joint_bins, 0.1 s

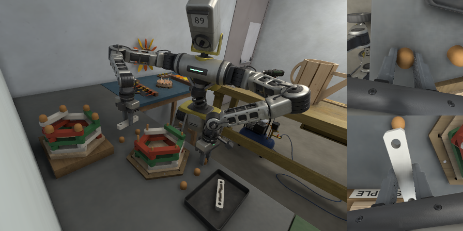R joints 99 42 -107 103 -85 78 -120, 443 -175 103, 0 0 -100, 2 100 0, 24. L joints 97 51 -123 119 80 -64 -37, 363 212 13, 0 0 -100, 97 -26 0, 26. Torso joints 433. Base. Camera 956 367 553, -76 -43 -48, -53 84 9

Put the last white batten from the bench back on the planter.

130 114 133 118 134 133 120 32 128 128 128 128 128 128 128 37 128 128 128 128
